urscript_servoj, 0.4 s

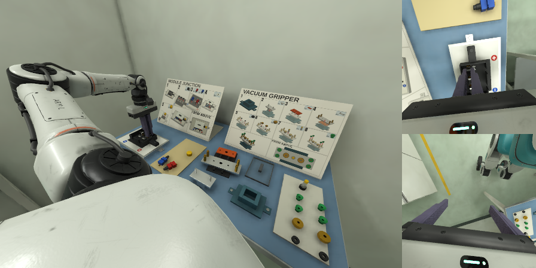R joints -1 130 27 114 -43 93 -144, 321 -310 257, 0 0 -100, 0 100 0, 128. L joints 55 121 -75 77 -70 80 -104, 138 733 57, 0 0 -100, -87 -49 0, 11. Torso joints 333. Base. Head 63 33. Camera 111 79 443, 38 75 -55, 89 -46 0
servoj([-0.0091, 2.2682, 0.4794, 1.9865, -0.7555, 1.6271, -2.5203]) # right
rq_move(0) # right
servoj([0.9650, 2.1135, -1.3031, 1.3505, -1.2174, 1.3880, -1.8172]) # left
rq_move(233) # left
set_torso([0.333])
set_base([0.000, 0.000, 0.0000])
set_head([1.0976, 0.5780])

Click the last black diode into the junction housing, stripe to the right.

servoj([0.9717, 2.1059, -1.3344, 1.3547, -1.2173, 1.3593, -1.8247]) # left
rq_move(255) # left
set_base([0.000, 0.000, 0.0003])
